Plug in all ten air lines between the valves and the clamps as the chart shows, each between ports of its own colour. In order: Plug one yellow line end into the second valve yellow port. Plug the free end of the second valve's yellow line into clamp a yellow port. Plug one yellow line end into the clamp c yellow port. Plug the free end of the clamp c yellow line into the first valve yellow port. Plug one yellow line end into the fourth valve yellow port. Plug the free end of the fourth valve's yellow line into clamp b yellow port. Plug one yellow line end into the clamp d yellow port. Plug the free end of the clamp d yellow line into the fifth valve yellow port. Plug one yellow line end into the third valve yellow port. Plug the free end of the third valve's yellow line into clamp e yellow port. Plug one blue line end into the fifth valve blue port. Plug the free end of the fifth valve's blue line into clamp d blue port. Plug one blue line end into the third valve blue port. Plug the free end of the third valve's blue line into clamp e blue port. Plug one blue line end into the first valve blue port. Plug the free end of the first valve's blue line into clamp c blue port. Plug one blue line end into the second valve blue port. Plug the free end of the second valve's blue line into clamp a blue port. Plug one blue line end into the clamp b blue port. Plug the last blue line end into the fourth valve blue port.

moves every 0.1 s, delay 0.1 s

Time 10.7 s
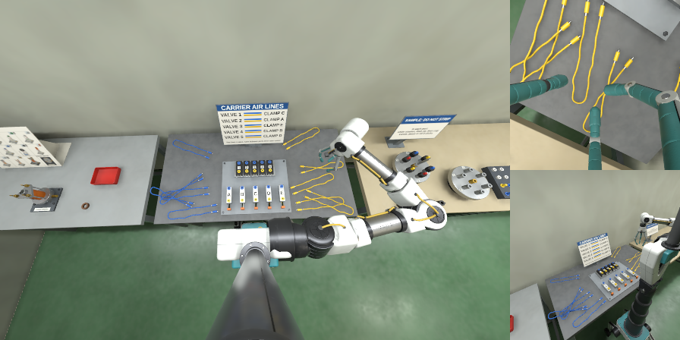C568 R594717351500600498504502600045t500453699i517510700m483510700e640654274 E498569

R493508506500523500500
R493508507500524500500
R494509507500524500500
R494509507500524500500
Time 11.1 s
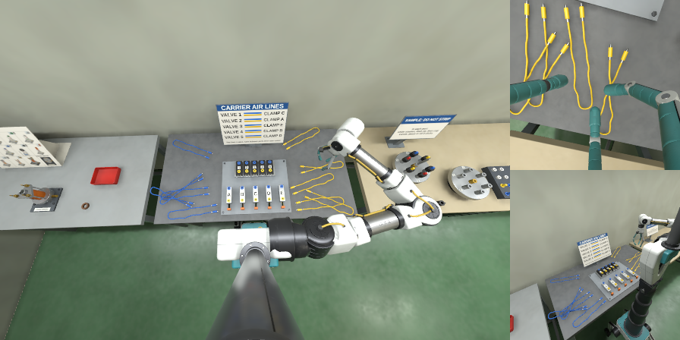C568 R593720354500600498528502596045t500453699i517510700m483510700e640656277 E498569

R494509506500523500500
R494510506501523500500e499500504
R494511506501523500500
R494511507501524500500
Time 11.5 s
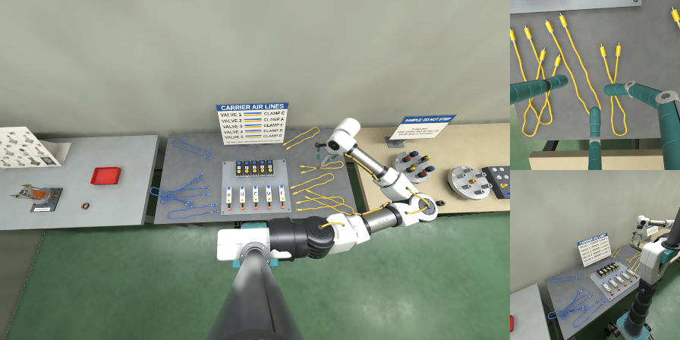C568 R591725357499600498557502582045t500453699i517510700m483510700e639657280 E498569

R493513507500524500500
R494514507500524500500
R494516507500523500500
R494518506500523500500
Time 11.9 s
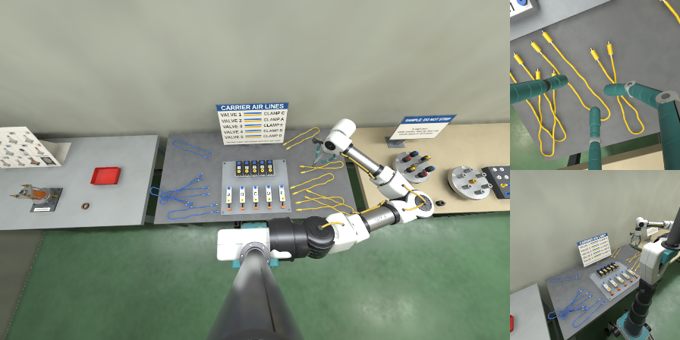C568 R589730359498600498578503563045t500453699i517510700m483510700e638660282 E498569

R494523506500523500500
R494528506500523500500
R495534505501520500500
R495540503501515500500
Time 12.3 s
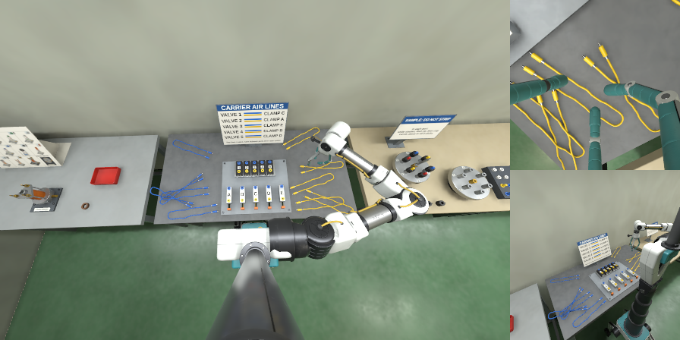C568 R588739362497600498592503539045t500453699i517510700m483510700e637663285 E498569

R497543501501509500500
R498544500
R499544499
R499545499
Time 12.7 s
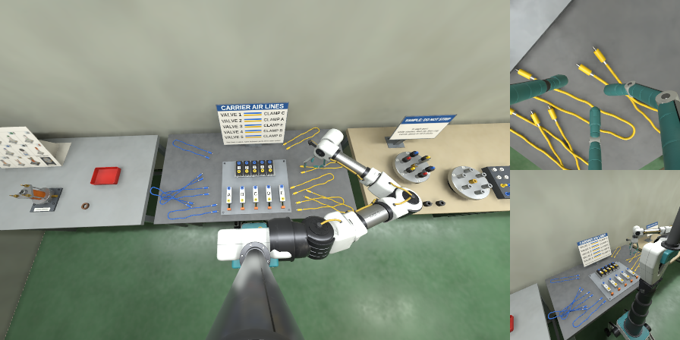C568 R587753362497600499595503532045t500453699i517510700m483510700e636666285 E498569

R499544499
R499544499e496511504
R499539499
R499532499
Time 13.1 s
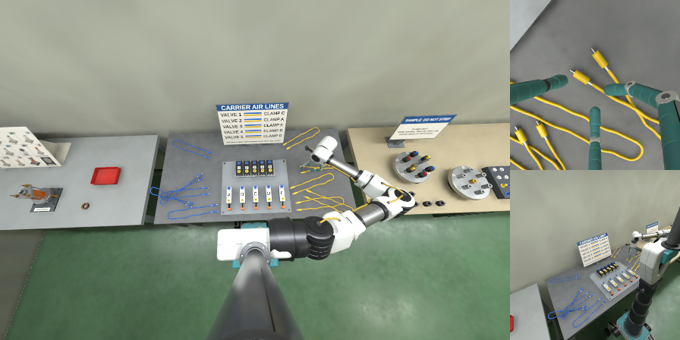C568 R587771363497600499595503532045t500453699i517510700m483510700e634673288 E498569

R499520498
hold
hold
hold
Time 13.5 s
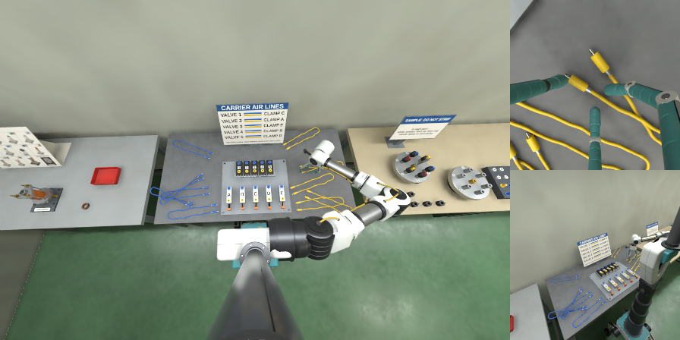C568 R587776362497600499595503532045t500453699i517510700m483510700e634674288 E498569

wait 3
R500499500
hold
hold
R499498499
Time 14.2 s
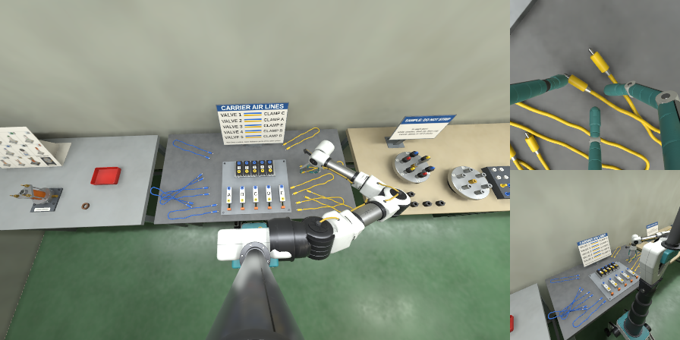C568 R587776363497600499595503532045t500453699i517510700m483510700e634675288 E498569

hold
hold
R499502498500502500500
R499506497500504500500
R499509496500505500500
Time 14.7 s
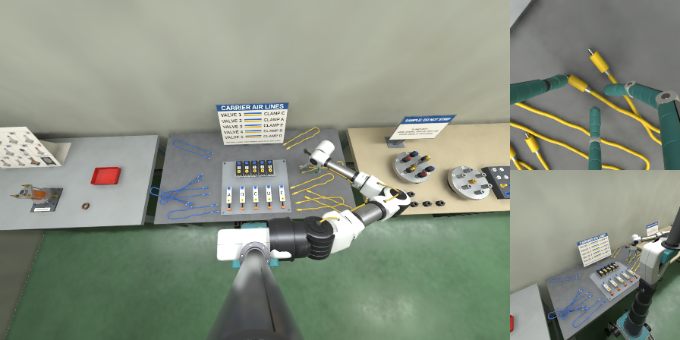C568 R587777362497600499595503530045t500453699i517510700m483510700e634675288 E498569

R498509497500505500500
R498507497
R497505498
R498502498500501500500
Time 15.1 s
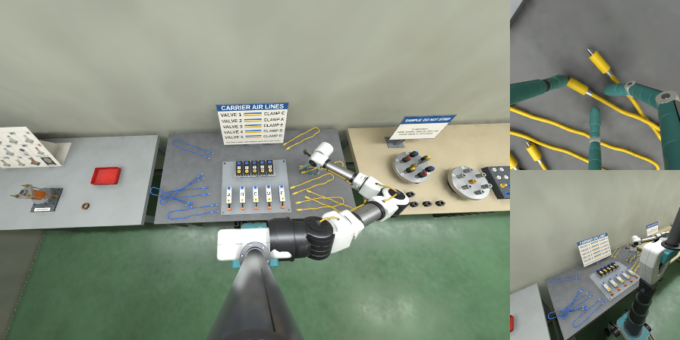C568 R587780362497600499596503526046t500453699i517510700m483510700e633676288 E498569

Rt500500501
hold
R500500499500500500500
Rt500501501
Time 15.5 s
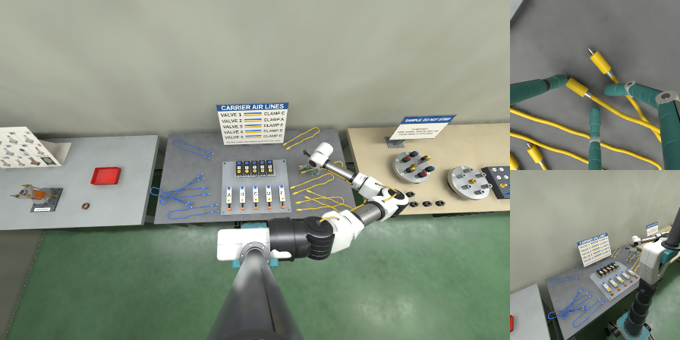C568 R587780362496600499597504526046t500452700i517510700m483510700e633676288 E498569

Rt500502500
Rt500503499i498499500m502499500
Rt500504498i495497501m505497501
hold
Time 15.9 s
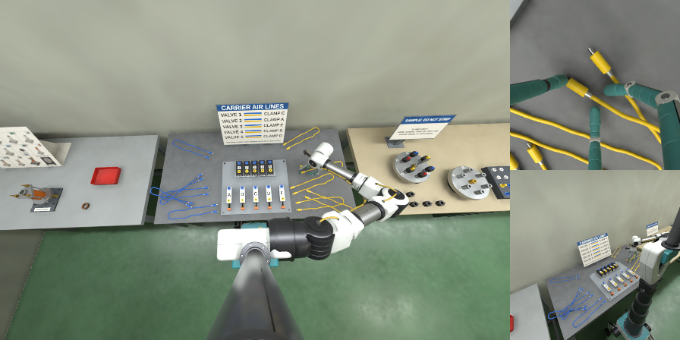C568 R587780362496600499597504526044t500453699i516510700m484510700e633676288 E498569

Rt500502499i494497500m506497500
Rt500500501i493496499m507496499
Rt500498502i493496499m507496499
Rt500499502
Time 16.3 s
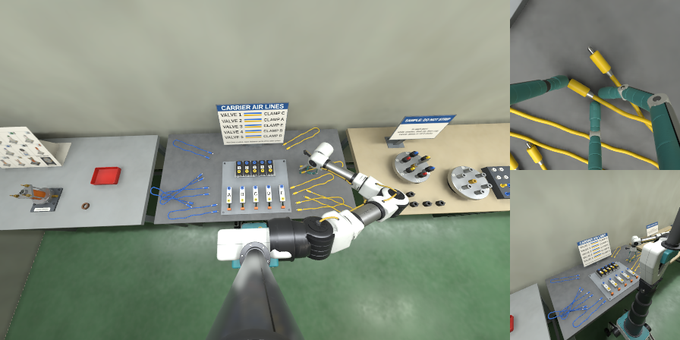C568 R587780362496600499597504526030t500454699i507504700m493504700e633676288 E498569

Rt500499502
hold
Rt500501500
Rt500501498
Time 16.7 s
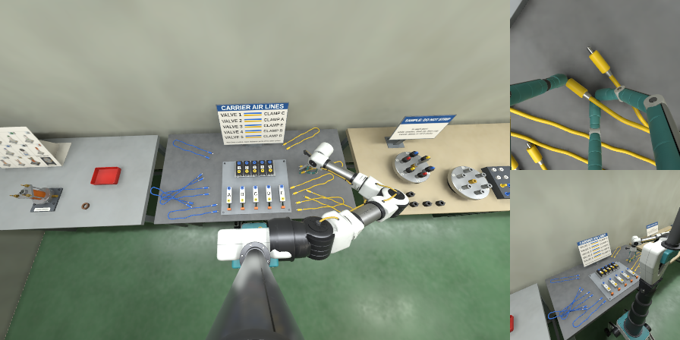C568 R587780362496600499597504526028t500452701i506503700m494503700e633676288 E498569

Rt500499498
Rt500499498
Rt500500498
Rt500501499
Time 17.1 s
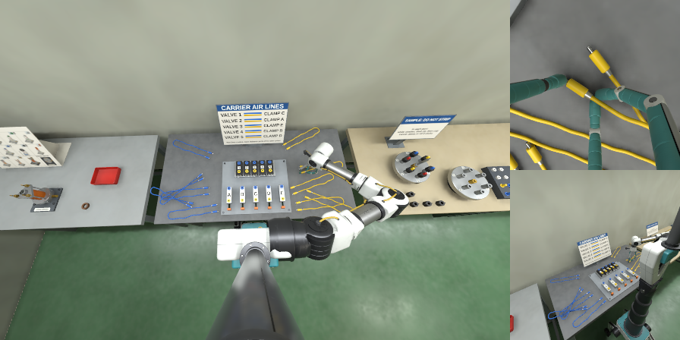C568 R587780362496600499597504526028t500452698i506503700m494503700e633676288 E498569

R499499499500500501500t500502501
R499498499499500503500t500503503
R501497499498500507500t500503502
R502497500497500511500t500503502
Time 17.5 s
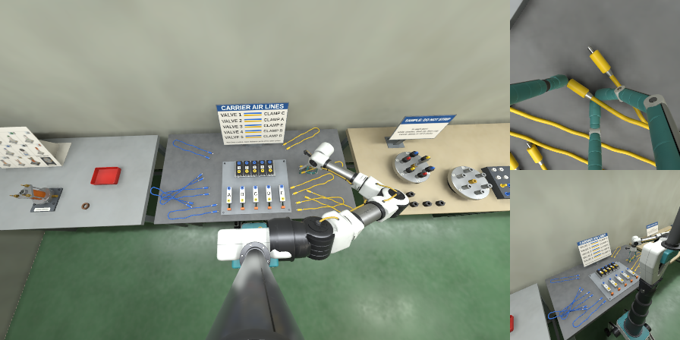C568 R587780362493600498596507526027t500454700i506504700m494503700e634676288 E498569

R503497500496500515500t500501501
R502498500495500519500t500499500
R503498500495500521500t500498498
R503499500495500523500t500497498
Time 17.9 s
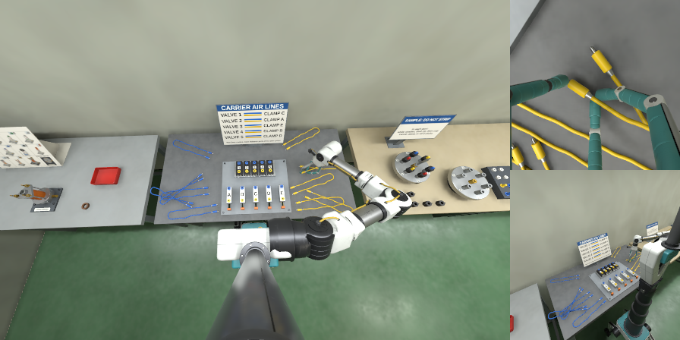C568 R587780361473596492593528525027t500454700i506504700m494503700e634674287 E498569

R504499501495500523500t500499499
R504500501494500523500
R504500501494500523500
R504501501494500523500
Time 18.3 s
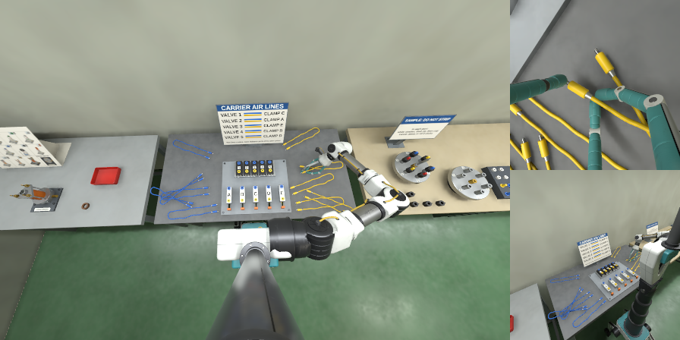C568 R587780362448584486581554522028t500453699i506503700m494503700e632677289 E498569

R504501500494500522500
R503501501495500520500
R502501500496500517500
R501501499497500512500
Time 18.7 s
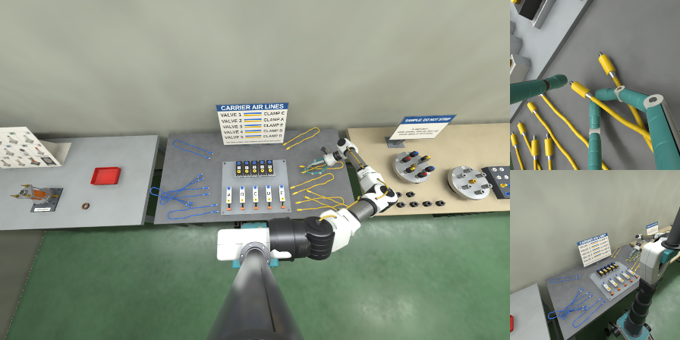C568 R587779362430569482567572518028t500453699i506503700m494503700e628683293 E498569

R500500498498500508500
hold
R499499499499500502500
hold
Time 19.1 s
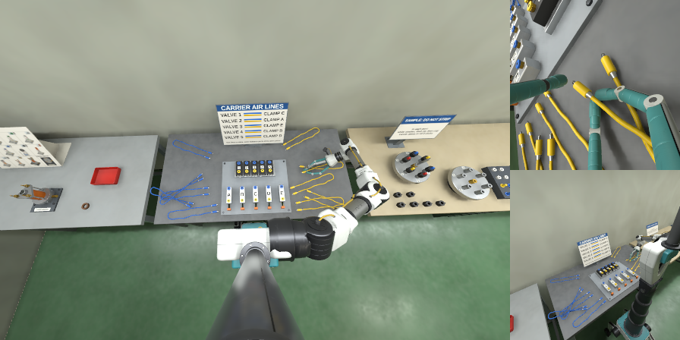C568 R587779362424562480560579516028t500453699i506503700m494503700e624687298 E498569

hold
hold
Rt500509500
R499498498t500506502
Rt500505502
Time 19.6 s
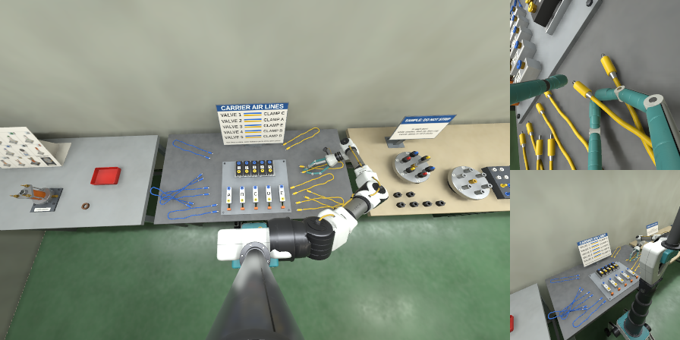C568 R587779362424561480559579516024t500458699i506503700m494503700e624688298 E498569

Rt500506501
Rt500509500
Rt500509500
Rt500508500
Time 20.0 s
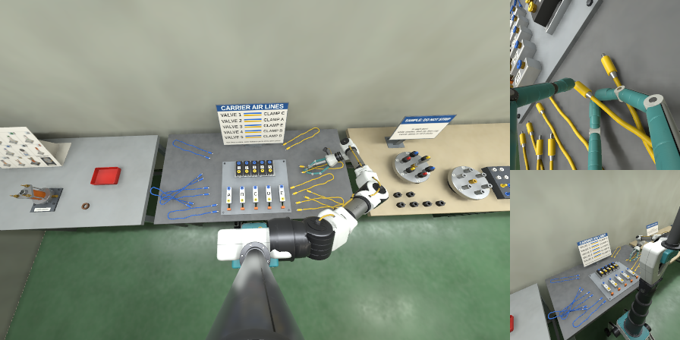C568 R587779362424561480559579516019t500466701i506503700m494503700e624688298 E498569

Rt500508500
Rt500508500
Rt500508500
Rt500509499
